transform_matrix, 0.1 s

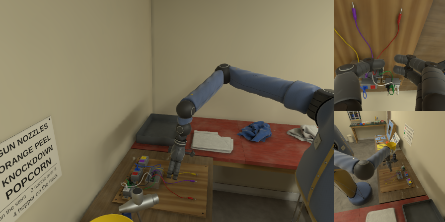R 720 -168 110, 17 12 -98, -10 99 11, 20, tips 0 -22 159, 15 20 160, -15 20 160. Base. Camera 511 789 842, 23 -91 -36, -97 -25 1
matrix: -0.981 -0.102 0.167 0.720 -0.082 0.989 0.121 -0.168 -0.178 0.105 -0.978 0.110; gripper: 0.020; thumb: 0.000 -0.022 0.159; index: 0.015 0.020 0.160; middle: -0.015 0.020 0.160
base: 0.000 0.000 0.000

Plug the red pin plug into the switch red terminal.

matrix: -0.995 0.036 0.090 0.688 0.041 0.998 0.056 -0.152 -0.088 0.059 -0.994 0.088; index: 0.015 0.021 0.160
